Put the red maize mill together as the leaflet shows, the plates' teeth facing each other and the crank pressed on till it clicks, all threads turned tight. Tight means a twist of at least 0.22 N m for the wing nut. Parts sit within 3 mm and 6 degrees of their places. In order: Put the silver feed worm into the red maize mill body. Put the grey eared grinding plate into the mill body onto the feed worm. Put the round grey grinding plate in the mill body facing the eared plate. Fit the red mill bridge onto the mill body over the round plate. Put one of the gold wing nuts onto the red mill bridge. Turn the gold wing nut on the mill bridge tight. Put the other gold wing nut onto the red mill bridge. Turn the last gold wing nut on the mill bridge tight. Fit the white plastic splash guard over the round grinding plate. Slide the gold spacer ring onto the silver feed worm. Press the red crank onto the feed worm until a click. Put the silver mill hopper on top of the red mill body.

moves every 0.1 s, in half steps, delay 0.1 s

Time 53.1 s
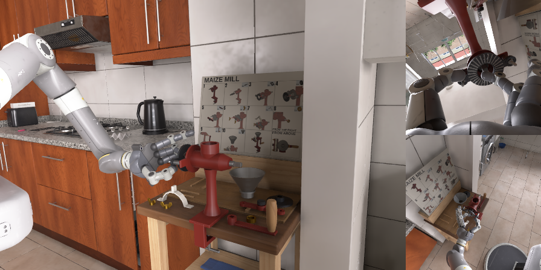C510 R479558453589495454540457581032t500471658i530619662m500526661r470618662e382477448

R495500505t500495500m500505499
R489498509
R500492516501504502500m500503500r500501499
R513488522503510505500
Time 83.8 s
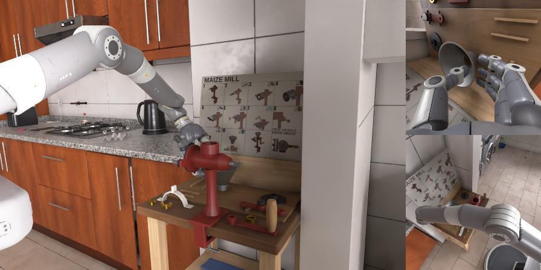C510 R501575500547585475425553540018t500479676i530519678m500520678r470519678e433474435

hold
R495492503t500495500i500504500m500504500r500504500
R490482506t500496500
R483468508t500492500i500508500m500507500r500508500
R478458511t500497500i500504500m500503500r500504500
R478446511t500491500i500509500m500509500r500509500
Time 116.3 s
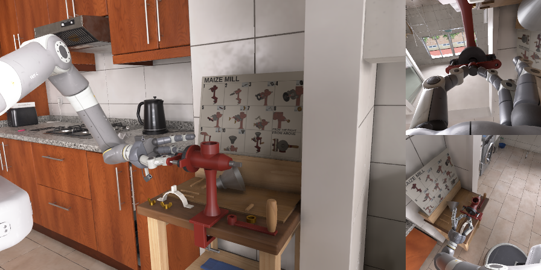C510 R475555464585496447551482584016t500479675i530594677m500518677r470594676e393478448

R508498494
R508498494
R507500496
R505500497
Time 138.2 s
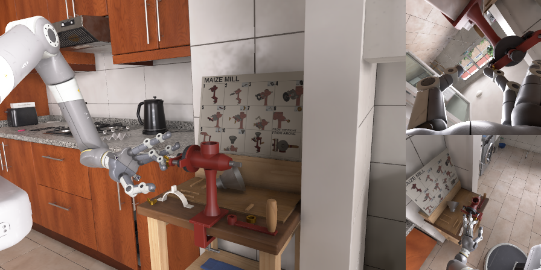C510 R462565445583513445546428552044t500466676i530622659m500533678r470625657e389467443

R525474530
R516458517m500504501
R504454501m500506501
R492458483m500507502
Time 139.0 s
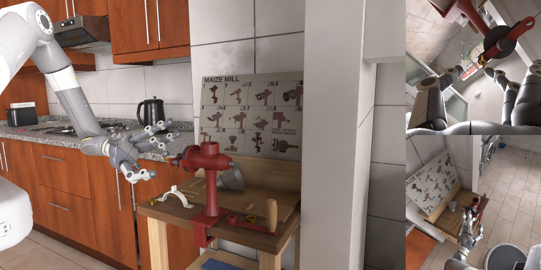C510 R462556445583514446546429553048t500466676i530622659m500537679r470625657e388459438

R495540488m500496499
R506542508m500494499
R511532513m500492499
R509516511m500493499
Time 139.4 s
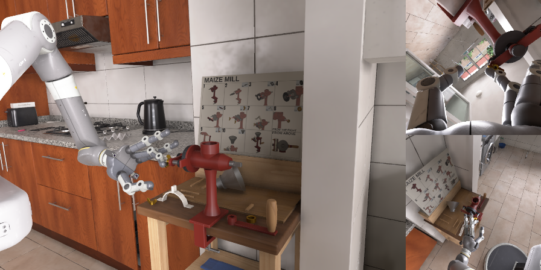C510 R461564444583513446546428552048t500466676i530622659m500536678r470625657e388464441

hold
Rm500498500
hold
hold
R512504518m500501500
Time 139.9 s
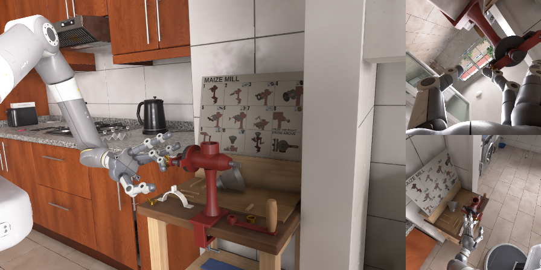C510 R462565445583514446546429553041t500466676i530622659m500530678r470625657e389466442

R522506533
R525492536m500504501
R522470527m500506502
R512456510m500507502e506472485
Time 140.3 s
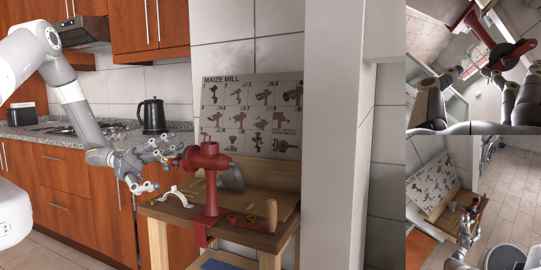C510 R464565449583514446546429553038t500466676i530622659m500527677r470625657e389469443

R500454494m500508502
R489464478m500507501
R478478467
R475498462m500503500
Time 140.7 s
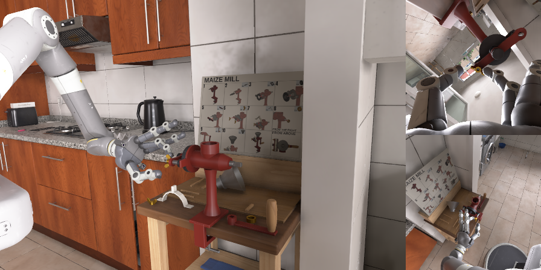C510 R465556450583514446547429553045t500466676i530622659m500534679r470625657e389461439

R479518465m500499500
R487536478m500497499
R496544493m500494499
R507542510m500493499
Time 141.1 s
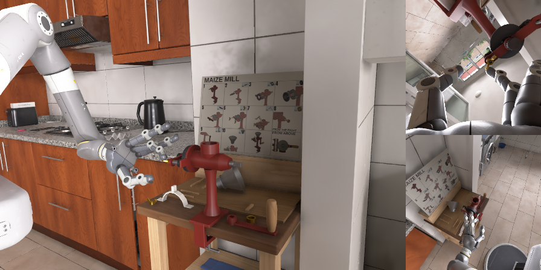C510 R461559443583514446546429553051t500466676i530622659m500540679r470625657e388461439

R519534528m500491499
R527516539m500492499
R528496541
R523472529
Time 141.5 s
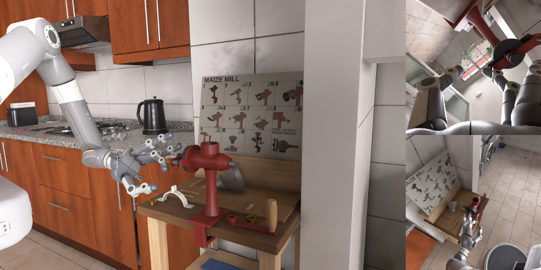C510 R463566447583514446546428552040t500466676i530622659m500529677r470625657e389468444

R516458517m500504501
R504454499m500507502
R492458483m500508502
R482472468m500508501
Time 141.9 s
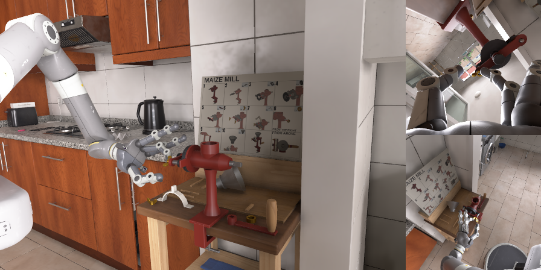C510 R466559451583514446547429553038t500466676i530622659m500527677r470625657e389464441

R475490462e498478483
R479514465m500502500
R485532473m500499500
R494544490m500497500
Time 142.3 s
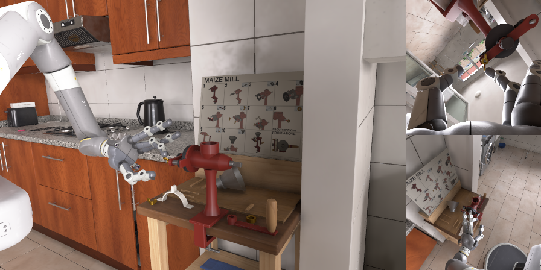C510 R462556444583514446546429553049t500466676i530623659m500538679r470625657e388459438

R504546507m500495499
R516534523m500493499
R525520536m500493499
R527498539m500496500
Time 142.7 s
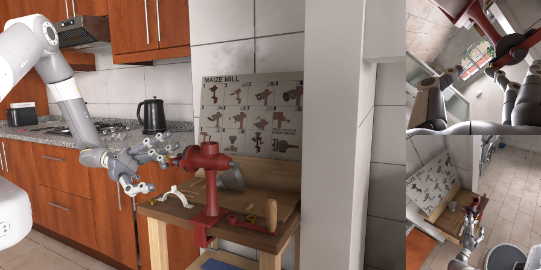C510 R462565445583513446546428552046t500466676i530623659m500534678r470625657e389466442

R526478534
R516462519m500504501
R507458504498500501500t500504500i500502498m500499501
R502468499486498506500t500505500
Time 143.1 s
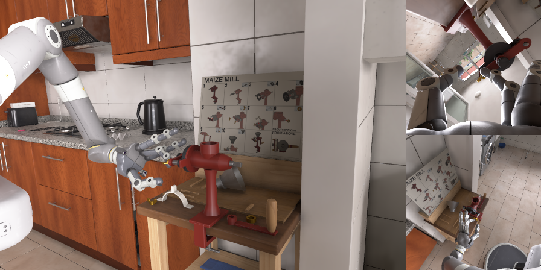C510 R466562451583514446547429553037t500466676i530623659m500526677r470625657e390467442

R502484499472498511500
R504492499466498511500t500501500m500502501
R504494499465498513500t500504499i500502498m500494499r500498502
R504496501467496514500t500509498i500498501m500486496r500493506
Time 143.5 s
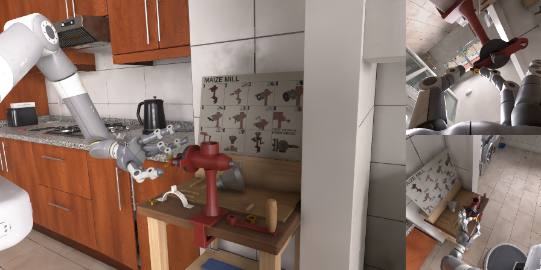C510 R467557451583510445550443565032t500470676i530622660m500525678r470625657e388466442

R504496501467496514500t500513496i500494505m500480493r500493506
R502496501466498511500t500500501i500505496m500506502r500502498
R502494501466498511500m500513504r500505496
R502494499467498514500t500494502i500509492m500516504e499508504
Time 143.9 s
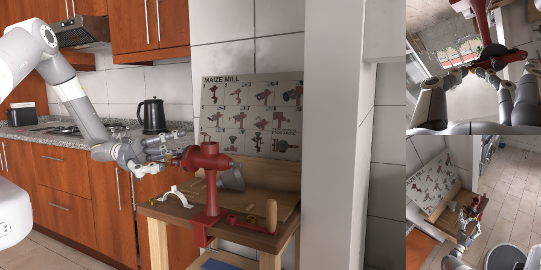C510 R468556451583504444554468578014t500477674i530616665m500514675r470619661e387469444

R503496497470498512500t500497501m500507501
R504498499481498507500m500501500
Ri500504496
Rm500498500
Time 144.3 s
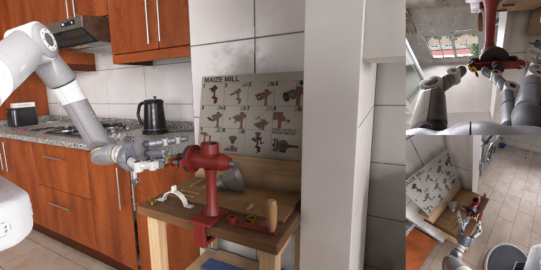C510 R468555451584500445554490583032t500472676i530622660m500527678r470625657e386470444

hold
Rt500504500i500503497m500496500
Rt500505500m500495500
Rt500505500m500494500
Rt500505500i500503497m500494500
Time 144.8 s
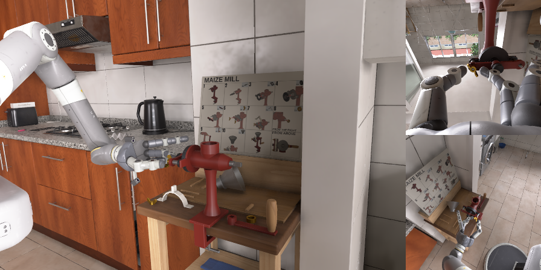C510 R468555451584500445554489583026t500474676i530622660m500523678r470625657e386470444

Rt500505500m500495500
Rt500503499i500503497m500495498
Rt500511496i500501499m500483493r500497503
Rt500503499i500503497m500494498r500499500
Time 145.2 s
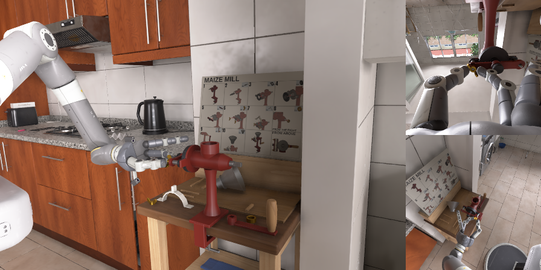C510 R468555451584500445554489583015t500479676i530621660m500517678r470625657e386470444

R500500500505500497500t500508497i500501499m500488496r500497503
R498500499531500479500t500509497i500497503m500486495r500493506
R501500498558500462500t500507497i500493505m500490496r500492506
R501500498571500453500t500504499i500492506m500495499r500492506
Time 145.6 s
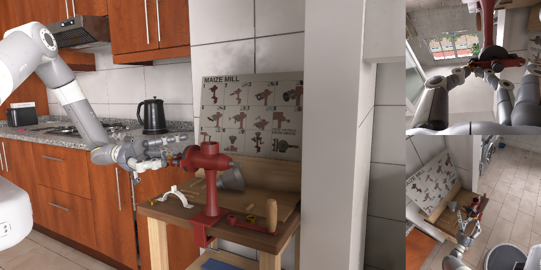C510 R468555451584500446553477582003t500484674i530618663m500510675r470622659e386470444

R501500498575500452500t500502500i500493505m500497500r500492506
R501500498575500454500i500492505m500498500r500492505e511496499
R502500499573500454500t500501500i500496503m500499500r500492505
R502500499573502454500t500501500i500499501m500501500r500496502
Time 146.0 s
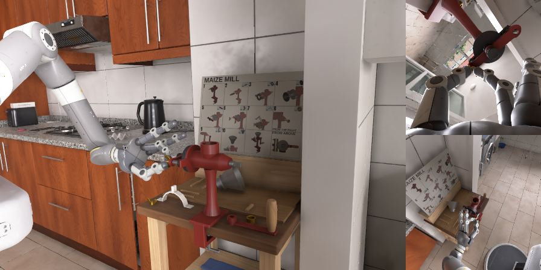C510 R468555451584500446534422553003t500484675i530610669m500510676r470612667e386470444

R502500499574500452500t500499500i500502498r500498501
R502500499574500452500i500508494m500501500r500503498
R502500499574500452500i500509493r500506496e511498499
R503498497575500452500t500501500i500511491m500500501r500508495
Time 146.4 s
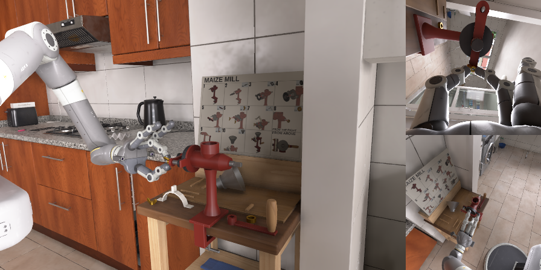C510 R468555451584500445500400501009t500481676i530608671m500513677r470607670e387470444

R503498497573500454500t500503499m500497499
R503500497559500460500t500505499i500505496m500494499r500501500
R505500497543500471500i500502498m500493498r500495503
R503498497525500484500i500501499r500495503
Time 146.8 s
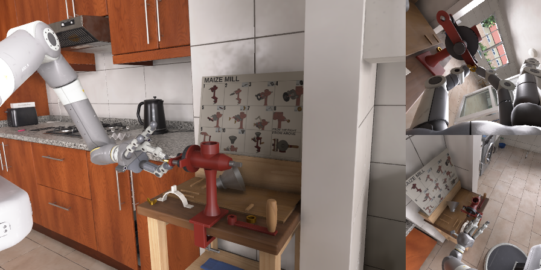C510 R468555451584500445469417453013t500480676i530613667m500516678r470615665e388470444

R503498497t500504499m500494498r500497502
Rt500504499i500504497m500495499r500498501
Rt500503499i500507495m500496499r500501499
Ri500508494m500497499r500503498
